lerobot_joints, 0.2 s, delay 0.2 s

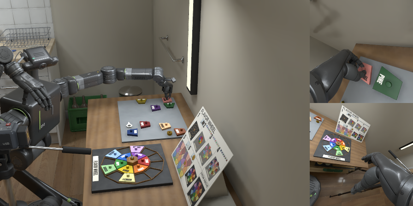R joints 165 64 -80 114 119 -116 58, 266 -273 394, -1 1 -100, 100 0 -1, 96, tips 15 -12 123, 21 106 124, 4 106 125, -13 107 122, -28 104 102. L joints 99 60 -90 46 57 -73 66, 571 682 37, 0 0 -100, -27 -96 0, 1, tips 15 -34 124, 16 -57 126, 7 -44 70, -10 -40 62, -21 -39 56. Torso joints 184. Base. Camera 1082 -1360 997, -26 87 -43, 96 28 -1
{"right_j1.pos": 164.7, "right_j2.pos": 63.8, "right_j3.pos": -80.4, "right_j4.pos": 114.2, "right_j5.pos": 118.7, "right_j6.pos": -115.6, "right_j7.pos": 58.4, "right_grip.pos": 100, "right_thumb_x.pos": 15.0, "right_thumb_y.pos": -12.0, "right_thumb_z.pos": 123.1, "right_index_x.pos": 21.1, "right_index_y.pos": 105.7, "right_index_z.pos": 124.2, "right_middle_x.pos": 4.0, "right_middle_y.pos": 106.3, "right_middle_z.pos": 125.3, "right_ring_x.pos": -12.5, "right_ring_y.pos": 106.7, "right_ring_z.pos": 121.6, "right_little_x.pos": -28.2, "right_little_y.pos": 104.4, "right_little_z.pos": 102.2, "left_j1.pos": 98.8, "left_j2.pos": 59.7, "left_j3.pos": -89.6, "left_j4.pos": 46.3, "left_j5.pos": 56.5, "left_j6.pos": -73.1, "left_j7.pos": 66.1, "left_grip.pos": 1, "left_thumb_x.pos": 15.3, "left_thumb_y.pos": -34.3, "left_thumb_z.pos": 124.1, "left_index_x.pos": 16.2, "left_index_y.pos": -57.2, "left_index_z.pos": 125.5, "left_middle_x.pos": 6.7, "left_middle_y.pos": -44.0, "left_middle_z.pos": 69.6, "left_ring_x.pos": -9.7, "left_ring_y.pos": -39.8, "left_ring_z.pos": 61.6, "left_little_x.pos": -20.6, "left_little_y.pos": -39.3, "left_little_z.pos": 55.7, "t1.pos": 184.1, "forward.pos": 0.0, "left.pos": 0.0, "turn_left.pos": 0.0}

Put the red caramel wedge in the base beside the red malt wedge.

{"right_j1.pos": 164.7, "right_j2.pos": 63.8, "right_j3.pos": -80.4, "right_j4.pos": 114.2, "right_j5.pos": 118.7, "right_j6.pos": -115.6, "right_j7.pos": 58.4, "right_grip.pos": 100, "right_thumb_x.pos": 14.9, "right_thumb_y.pos": -12.0, "right_thumb_z.pos": 123.1, "right_index_x.pos": 21.1, "right_index_y.pos": 105.6, "right_index_z.pos": 124.3, "right_middle_x.pos": 3.9, "right_middle_y.pos": 106.3, "right_middle_z.pos": 125.3, "right_ring_x.pos": -12.6, "right_ring_y.pos": 106.7, "right_ring_z.pos": 121.6, "right_little_x.pos": -28.2, "right_little_y.pos": 104.3, "right_little_z.pos": 102.2, "left_j1.pos": 98.8, "left_j2.pos": 59.8, "left_j3.pos": -89.6, "left_j4.pos": 46.8, "left_j5.pos": 56.5, "left_j6.pos": -73.4, "left_j7.pos": 66.5, "left_grip.pos": 0, "left_thumb_x.pos": 16.3, "left_thumb_y.pos": -44.6, "left_thumb_z.pos": 121.1, "left_index_x.pos": 17.8, "left_index_y.pos": -47.2, "left_index_z.pos": 122.2, "left_middle_x.pos": 6.7, "left_middle_y.pos": -44.1, "left_middle_z.pos": 64.7, "left_ring_x.pos": -9.6, "left_ring_y.pos": -40.7, "left_ring_z.pos": 56.8, "left_little_x.pos": -21.0, "left_little_y.pos": -40.4, "left_little_z.pos": 52.4, "t1.pos": 184.0, "forward.pos": -0.1, "left.pos": 0.0, "turn_left.pos": 0.0}
